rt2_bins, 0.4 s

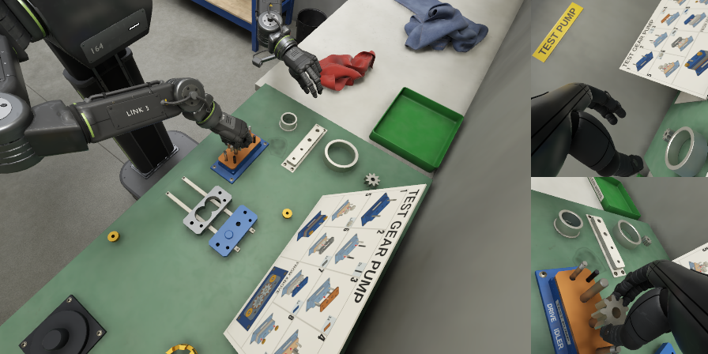R 512 0 95, 0 0 -100, 83 56 0, 27, tips 12 18 104, 20 57 105, 5 58 105, -8 36 47, -19 35 42. L 599 219 166, 70 1 -72, -65 43 -62, 48, tips 12 -9 104, 20 -70 105, 5 -70 105, -8 -34 55, -18 -33 50. Base. Camera 807 -302 690, -25 40 -88, 80 60 4

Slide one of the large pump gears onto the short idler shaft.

0 128 128 120 129 129 130 217 128 128 128 128 128 128 128 128 128 128 128 128 128 128 128 128 128 128 128 128 128 103 128 128 128 128 128 128 128 128 128 128 128 128 128 128 128 128 128 128
